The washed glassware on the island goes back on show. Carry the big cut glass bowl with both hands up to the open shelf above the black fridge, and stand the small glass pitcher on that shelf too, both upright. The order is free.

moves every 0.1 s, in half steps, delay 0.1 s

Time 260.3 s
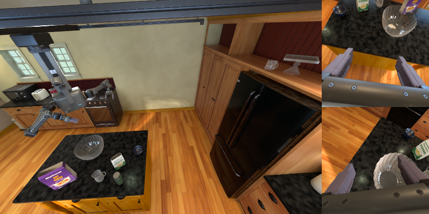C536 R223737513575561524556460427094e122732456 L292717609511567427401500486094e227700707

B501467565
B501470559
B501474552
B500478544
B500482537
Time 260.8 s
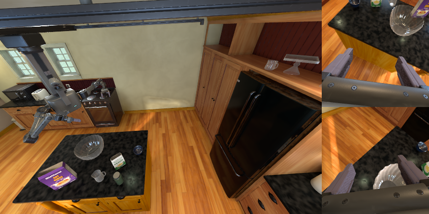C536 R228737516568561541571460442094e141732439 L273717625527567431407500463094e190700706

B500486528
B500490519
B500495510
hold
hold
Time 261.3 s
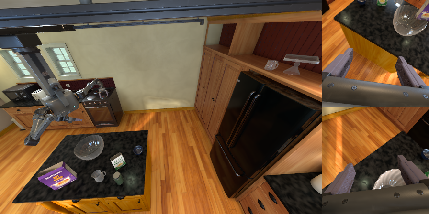C536 R229737517564561546575460448094e148732434 L266717630533567434410500456094e179700704

hold
hold
R497504491503502503500 L503502494500500503500
R493510479506506506500e464490488 L509504486498500507500
R490518463510510507500e438490484 L515506475497498511500
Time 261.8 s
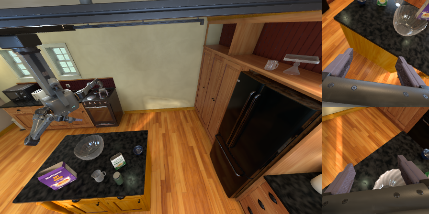C536 R229738516564561546575462446094e144731433 L267717629532568433410499456094e181699705

R486526453515512510500e418496487 L519510465497496514500
R482532443519516515500 L525516457497496520500
R477534439524518516500 L528518451494496522500
R475534441525520515500 L527522447494496522500
R473532448525520515500 L524526447495494524500
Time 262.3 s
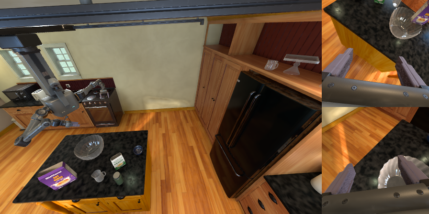C536 R224746501563561548570482430094e118727431 L273721618522569431413481454094e199697704

R477530458527518513500 L524528447494494522500
R480528464528518512500 L523530445492494521500
R481526471529518511500 L520532445492494524500
R485522478530518508500 L518534447491494522500
R488520484530518508500 L515536447491492522500
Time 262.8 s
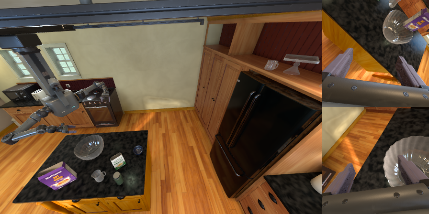C536 R218754491565555552556511418094e100714432 L279730602510568428423459451094e215696700

R489520486530518508500 L514538445491492522500
R492518486531518506500 L513538447490494521500
R495516489531518506500 L511538448488494520500
R496514490530518505500 L508540448488494520500
R497514489531518504500 L507540449488492520500
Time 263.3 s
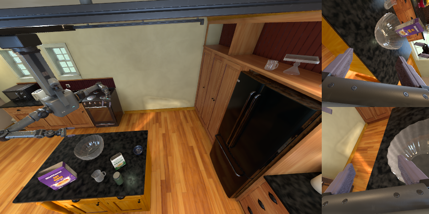C536 R216759487571545555540538417094e096702432 L283741587501562422436440452094e227698694

R496514487531518504500 L505540451488492520500
R495514486530518505500 L504540452488492520500
R495514483530518505500 L503540453485492519500
R495514483530520502500 L500540453485492519500
R493514481530520502500 L498538455487492518500
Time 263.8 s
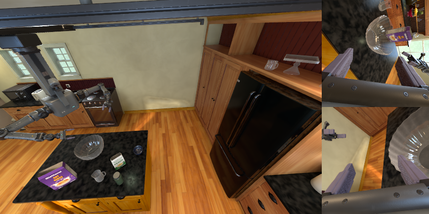C536 R214763483579532553524563426094e095701432 L284752574495551414453423456094e236702689

R495516477528520504500 L497538456487492518500
R494516476530520502500 L497540459485492519500
R491516476530520502500 L495538460485492519500
R488518473528522501500 L492538460487490518500e525520477
R488518473528522501500 L491538459487490518500
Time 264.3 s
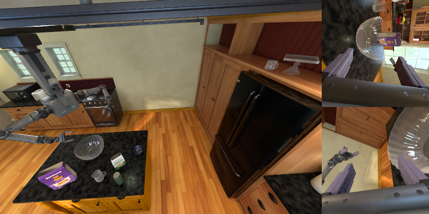C536 R212767477588520544510582444094e094704433 L283763562494539408472411465094e243708682

R487520471528520501500 L492536463487490518500
R487520469528520501500 L490538463487490518500
R482522470528522501500 L488538464487490518500
R481524471528522501500 L488538464487490518500
R481526471528522501500 L485536464488490520500
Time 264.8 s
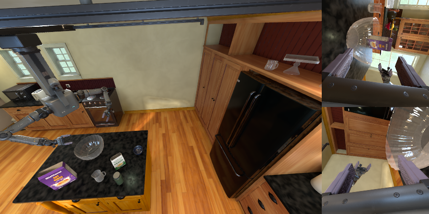C536 R208773468595510529500595468094e092710435 L280773551497526403492404475094e248717675

R481528471528522501500 L484536466488490520500
R479530473530520499500 L482536467487490518500
R478530477528520498500 L482536467487490518500
R478532480528522498500 L481536466488490520500
R479534481528522498500 L480536467488488520500
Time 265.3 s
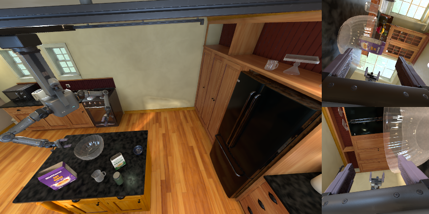C536 R202781461599504511496600496094e088720439 L275783541502514401512402487094e249729667

R481536485528520498500 L478534468488488520500
R483538488530518496500 L475534468488488520500
R485540493530518496500 L475532468490488518500
R486538497530518496500 L472532468490490518500
R490534501527516496500 L477528473491490517500
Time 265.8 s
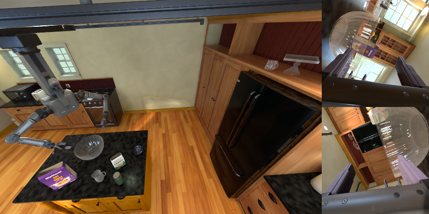C536 R197791458600501493501597525094e084733447 L268793532511504401531405499094e247744659

R493530501523512498500 L478524477493492515500e489534474
R496522501517508498500 L485516484496494510500
R499514501510506499500 L490508490497496506500
R500508503504504499500 L496506496
L499502499
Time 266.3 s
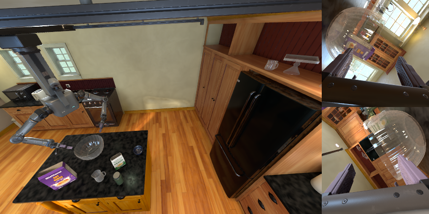C536 R196798458599500484506591540094e083740452 L264798528517500401540409507094e244750655

hold
hold
R506504494500500500480 L504504493500498500480
R513510488500504500500 L510510485500496500500
R522518479500508500500 L518520475500494500500
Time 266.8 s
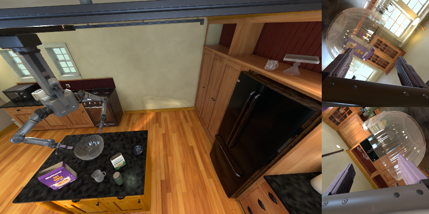C536 R197799457599500484507591540094e083741453 L265798526518500402540409507094e244751653

R530528471500510500500 L523528467500490500500
R539534463500512500500 L529536453499486501500
R545540457500514503500 L535540444499486501500
R548542454500514503500 L538542444500486500500
R549542456500514500500 L540540446501484499500
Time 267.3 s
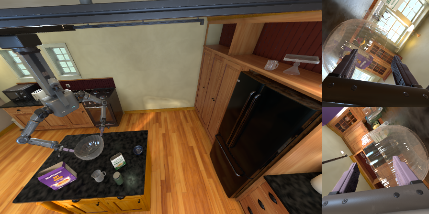C536 R207808448596500473511591539074e090754459 L273807514528499404539409512074e241761637

R546538459500512500500 L535538447500486500500
R545532460501508501500 L534534451500490500500
R543526461501506501500 L534528454501494501500
R542522466 L534522457501496501500
R539520474500502500500 L529518461
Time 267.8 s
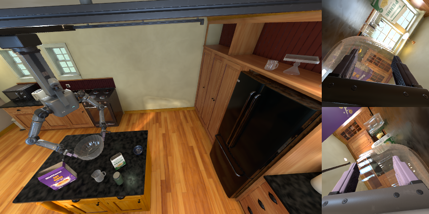C536 R221817436594500465515591538074e102765464 L284817499537499407538409516074e236768617

R536516480499502501500 L521516464500498500500
R531512489500502503500 L512510469
R528508495501502501500 L506508472
R521506502 L501504477
R515502505 L496502482
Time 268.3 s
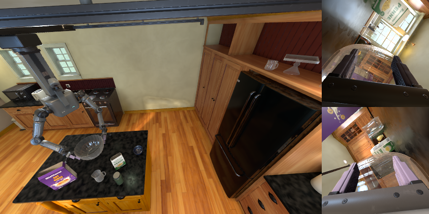C536 R229820433593500463515591538074e109769466 L287820491538499407538409516074e232769605

R510502504 L495502489
R507500502 L497502494
R504500502 L500500497
hold
hold
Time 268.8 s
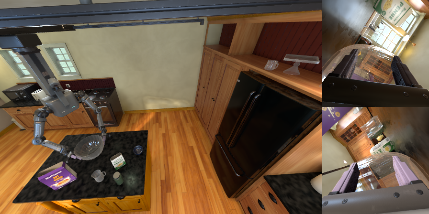C536 R231820433593500463515591538074e111769466 L286820489538500408538409516074e232769603

hold
R503500503 L497500497
R506500506 L494500494
R508500509 L490500490500500500500
R510500510 L488498487
R514498514 L485496484
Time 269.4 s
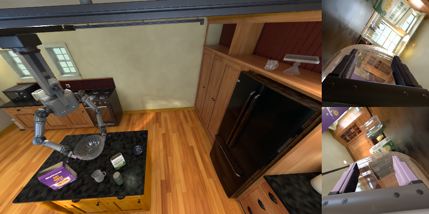C536 R232821434593501462515591538074e111770467 L285821489539501408537409515074e231769602

R517498517 L484492480
R518498519 L481488477
R521498522 L477488473
R522498523 L474488470
R523496525 L472488468
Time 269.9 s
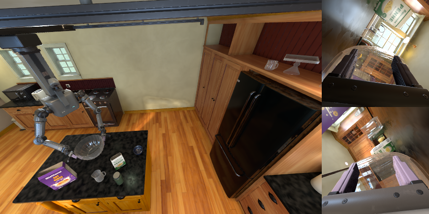C536 R232821435592500460517591538075e112771468 L285822489541501409537408515075e230769602

L470488468
R523496527
hold
hold
R523492527 L470482468
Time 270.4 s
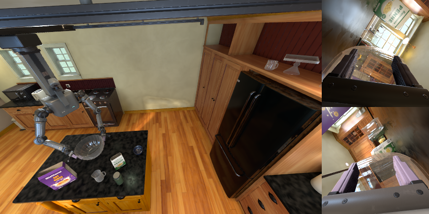C536 R232821435591500459517591538075e112771469 L286822489542501409536408515075e230769602

R523484527 L468474467
R525468526 L470458465
R526446525 L470438462
R529430525 L471420461
R528420526 L470410462
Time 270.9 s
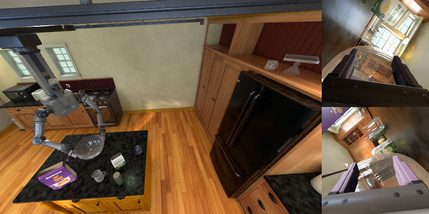C536 R232815435591502458515591537075e108768465 L285816489543502410537408515075e235767609

R528414526 L470404462
R530408526 L473398465493510501500
R539404526499486496500 L478394468
R546402528499484496500 L485392473493510501500
R552398528500484497500 L492386474492508500500
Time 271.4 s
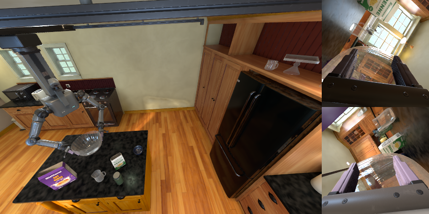C536 R235794435591501459515591538075e104760457 L287794490544503410537408515075e245760621

R556390530499484499500 L496382479492506500500
R559388527497482497500 L500382480
R559392527499482496500 L503382480493508501500
R557392525499482496500 L503382483493506501500
R553388527497484497500 L506380486492506500500
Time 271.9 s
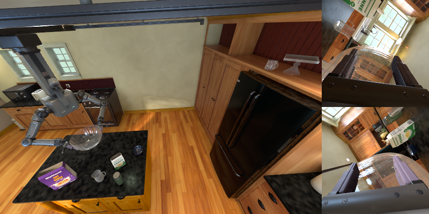C536 R245768436593502464514591539075e107753448 L295769493547503412536408516075e252751629

R553390527499484499500 L507382487492506500500
R552390525497484497500 L510382488492506500500
R552392522499484496500 L509382489492504500500
R552390522499484496500 L510380490492504500500
R548390524 L512380492492504500500
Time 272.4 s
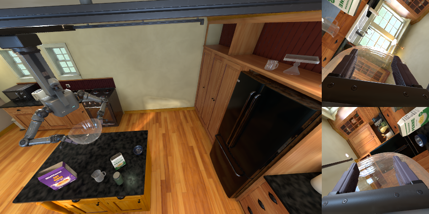C536 R255742437595502469511591540075e115746441 L303743497550503414535408518074e258741633

R548390524499486496500 L513380493492504500500
R548390524499486496500 L514380495492504500500
R548386521497486497500 L514380495492502500500
R546388522 L516380496492502500500
R546392522499488496500 L516382496492502500500
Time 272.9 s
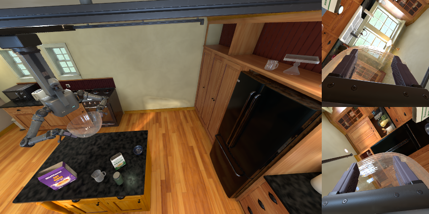C536 R266715439597502474509591540074e130741436 L311716500553503416535408519074e264730633

R549392522499486496500 L517382498492502500500
R549388522500486494500 L516380496490502501500
R543388525 L516376496489502500500
R543390525502488496500 L513378499489502500500
R539390529502488496500 L507380504490500501500
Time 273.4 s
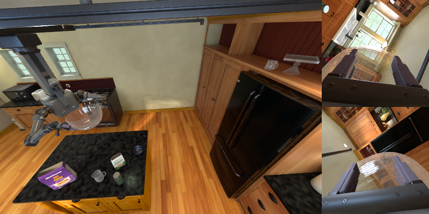C536 R276689440598502479507592539074e150731435 L319690504556503417533408519075e268718630

R532390533503488494500 L503378506
R526390539503488494500 L497380511487502501500
R523388542502488496500 L490380515487500501500
R517386544500488494500 L487378518489500500500
R516388546502488493500 L488376517489502500500
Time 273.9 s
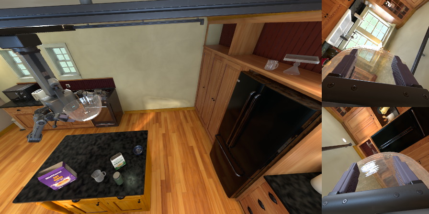C536 R282662446599502484504592539074e167715436 L322664511560503420533408521075e270704628

R519390546503488494500 L488378520489500500500
R514390547 L488378520489500500500
R510386546502490496500 L488378517
R510388543502488496500 L483380517489502500500
R505388543502488496500 L477380514
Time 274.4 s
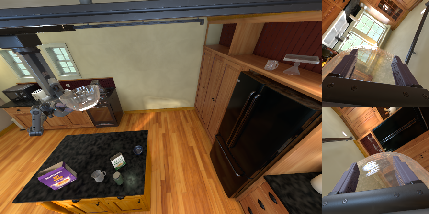C536 R284635453599502489503592540074e179694442 L322636520562503422532408522075e270687624

R495392544503490494500 L470380509
R486390544502490493500 L462380506
R481388543 L453384500486506500500
R475388546 L451384495486508500500
R476392548503490494500 L446382493
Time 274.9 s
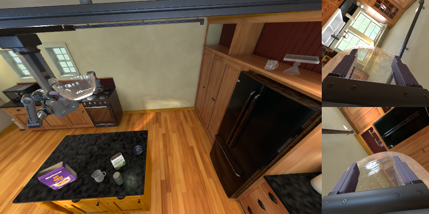C536 R279606459600501491503592539075e181672449 L315607526563502422531408523075e265668620

R479392548503488494500 L445382492487508498500
R479392548 L446382493487510498500
R479396550499490496500 L448390492
R485410548500488494500 L452400488490510498500
R490430545 L458420482
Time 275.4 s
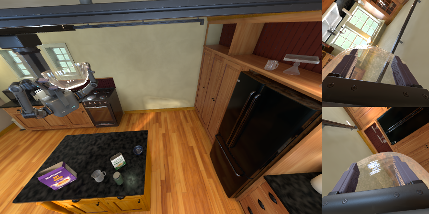C536 R271583464600499493503591540075e177650460 L307584531562501421531408523075e253647615

R496450542 L462438481
R500466538 L468456478
hold
R510490534497490497500
L479482473
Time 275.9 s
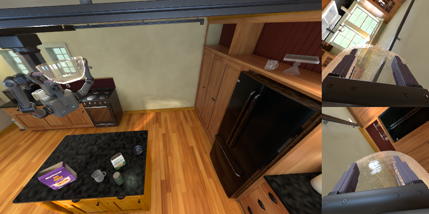C536 R268575465600498494504591541075e175645463 L304576532562501421531408523075e249642614

hold
R512490533
hold
B501501502
B501503505
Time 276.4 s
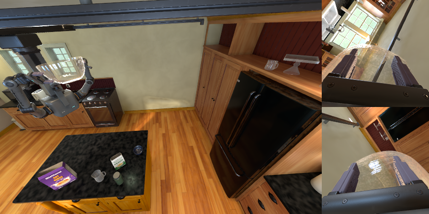C536 R269575465600498494504591541075e175645464 L304576532562501421531408523075e249642614

B502504508
L480482472 B503505510
B503506512
B503507513
B504507515
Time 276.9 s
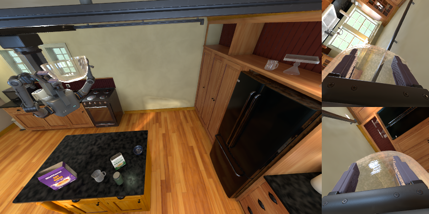C536 R276575472600498498503591541075e182645467 L308576541565501424530408525075e250642620

B504507516
B504508516
B504508516
B504508516
B504508515
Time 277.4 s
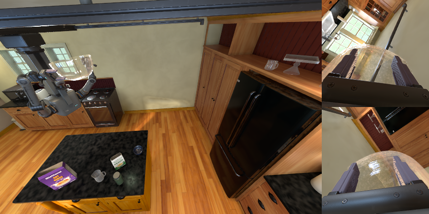C536 R287575484600498505500591541075e193645472 L314576555570501429528408527075e250642629

B504507514
B503506513
B502505511
B502504509
B502503506
